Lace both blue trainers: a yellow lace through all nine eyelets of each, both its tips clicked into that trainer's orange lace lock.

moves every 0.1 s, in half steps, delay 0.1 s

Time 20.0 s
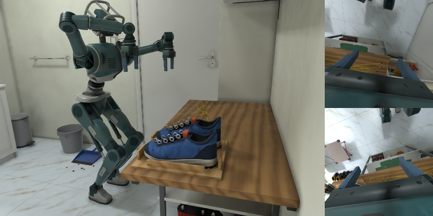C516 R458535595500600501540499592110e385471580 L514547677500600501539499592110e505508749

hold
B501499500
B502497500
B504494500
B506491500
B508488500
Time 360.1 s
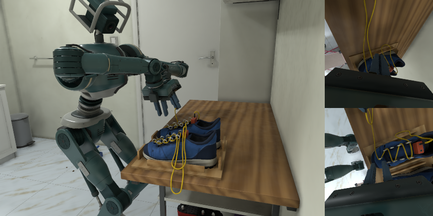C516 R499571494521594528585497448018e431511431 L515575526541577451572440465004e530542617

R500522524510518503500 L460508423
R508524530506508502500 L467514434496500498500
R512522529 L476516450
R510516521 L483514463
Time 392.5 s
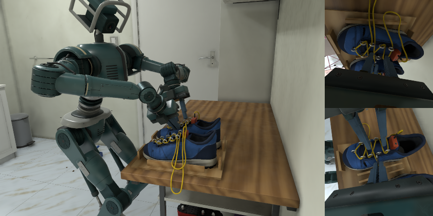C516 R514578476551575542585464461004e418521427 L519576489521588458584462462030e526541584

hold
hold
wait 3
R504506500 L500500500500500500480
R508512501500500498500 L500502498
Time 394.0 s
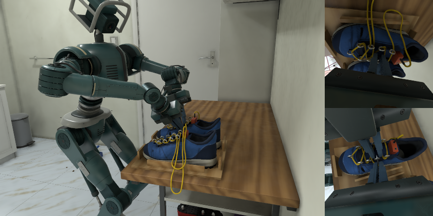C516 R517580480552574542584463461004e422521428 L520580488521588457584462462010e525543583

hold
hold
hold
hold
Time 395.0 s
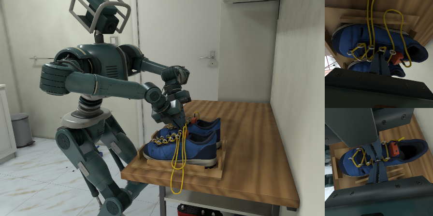C516 R517580481552574542584463461004e423521428 L519580488521588457584462462005e525544583

hold
hold
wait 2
R500500500500500500510
R498500502502500500506 L500500500502500500500
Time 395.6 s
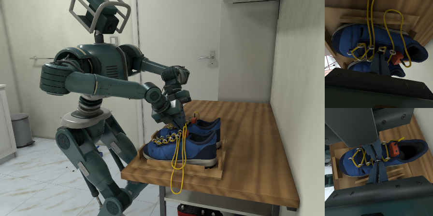C516 R517580481552574542584463461007e423521428 L520580488521588457584462462004e525544583

L502498506510496495500
R498502498504498500500 L503494512519490491500
R498500498510496497500 L503492516527488488500
R498500498514494495500 L503490518531486488500
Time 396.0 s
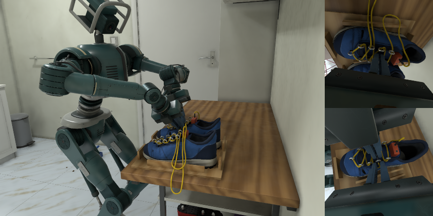C516 R517580481552573544585464461010e423521428 L520579489526590466584462462004e525542580

R498498500514494493500 L501486518529488488500
R498498500512494495500 L499484518523490490500
R496494498508498497500 L499486518
R496490498 L501488516
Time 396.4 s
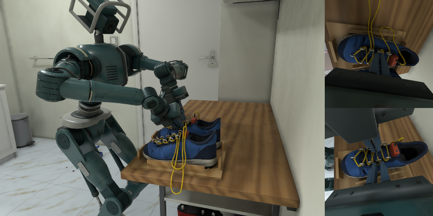C516 R517579481553567553585464461010e420525427 L520577493535592486584462462004e523535572

R494486500498502500500 L503486514492504503500
R494482500492502503508 L501486512486506507500
R492482501490504505500 L497484510488504507500e512498527
R492480503488506505500 L494482504494502502500e507492516
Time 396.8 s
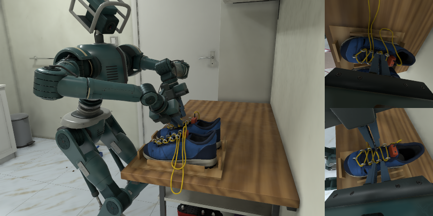C516 R515576481553568550584464461016e418524427 L521574496532592480584462462004e525535576

R496486502489506509500 L496488500488506501500e507500520
R500492506487508515500 L502498500480510501500
R505496510487510517500 L506506500474512504500
R505496512487510519500 L504506500470514504500
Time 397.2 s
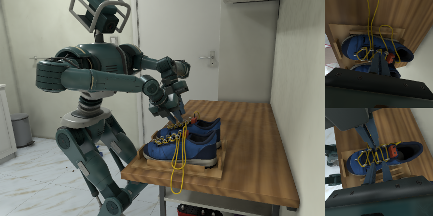C516 R515573482549577541585467459018e420518427 L520572496530590469583459462004e527536582

R503496512487510519500 L504506498470516504500
R505494512485510519500 L504506500470516504500
R503494510485510519500 L504504500470514504500
R503494510485512519500 L504504500470514502500
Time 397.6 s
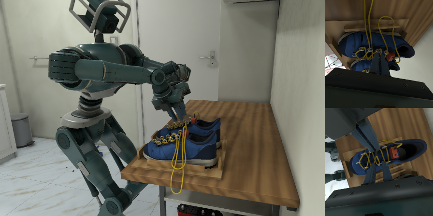C516 R515572485539587529586477455018e431511431 L521573496521581445580453462004e529544597

R503496512485512519500 L504504500470514502500
R505496512487510519500 L504504502470514504500
R503496510489508515500e536474522 L502502502476512504500
R500496506493506511500e525478518 L502502502482510501500
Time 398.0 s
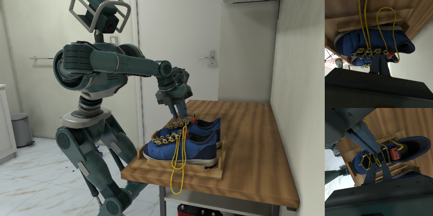C516 R516571487529594518585484450018e440506435 L522574496513568428578448465004e527551608

R500498502496502506500 L500500500
hold
R500500500500500500500
hold
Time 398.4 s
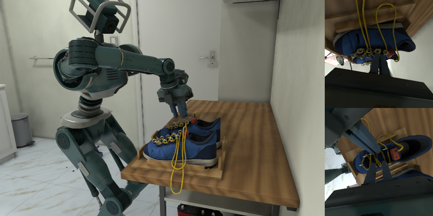C516 R516571487526595517585485450018e442505436 L522574496511565425577446465004e527552610

hold
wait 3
R505502510
R507502518498502502500
R509502519
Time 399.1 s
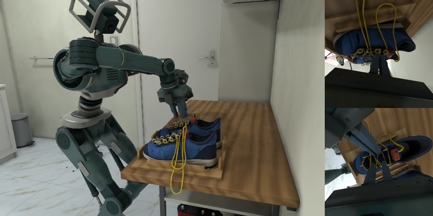C516 R517571488526595516585485450018e442505437 L522574496511565425577446465004e527552610

R507502516
hold
hold
hold
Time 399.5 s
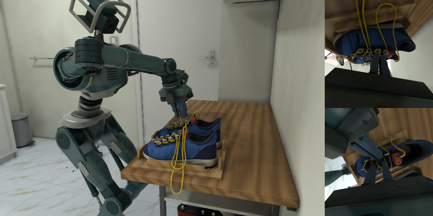C516 R518572491525595515585486449018e446504439 L522574496511565425577446465004e527552610

R500500500500500500482
hold
hold
hold
hold
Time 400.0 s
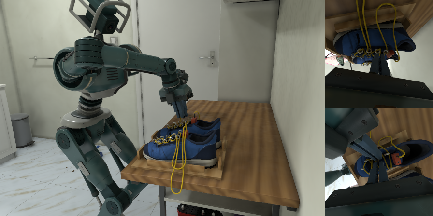C516 R518572491525595515585486449004e446504439 L522574496511565425577446465004e527552610

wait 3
L500500500498500500510
L500500500498500500506
hold
hold
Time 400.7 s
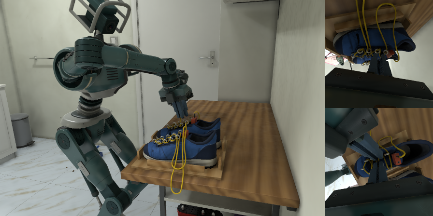C516 R518572491525595515585486449004e446504439 L522574496511565425577446465012e527552610

R504498498500498498500 L504500502502500506514
R509496491498496496500 L510498503507500514500
R515494483495492492500 L517496507510500521500
R519492479495488490500 L521496509512500529500
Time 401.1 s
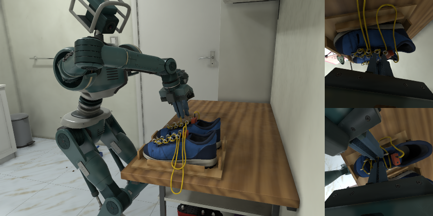C516 R519571490527595515586484451004e445504438 L523574497507568427580452464023e528550610

R519490479495488490500 L521496509512500529500
R517492483495492492500 L516494505510500523500
R511500487496494494500 L510504501507500516500
R508512493 L506514496503500510500
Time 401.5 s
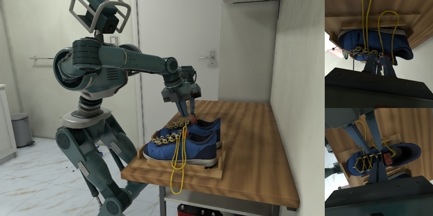C516 R522570486532594514588476458004e444505438 L527573498494573432587471461024e528548608

R506516496 L504518494
hold
hold
hold
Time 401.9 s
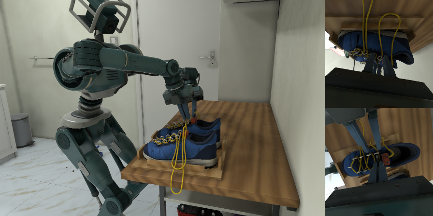C516 R523572485532594513588476459004e445506438 L528576497492574433588474461024e528549608

hold
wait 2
R502508500 L506498496502500498486
R504516500 L511498491
R504516502 L509502489
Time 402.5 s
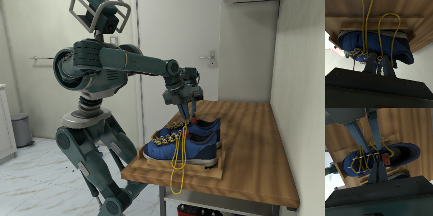C516 R524573485532594513588476459004e445507438 L528575497493574433588473461014e528548606

R504510504 L506506494e502494496
R505504510 L502510496
R507502514 L502512496
R509502515 L502512498
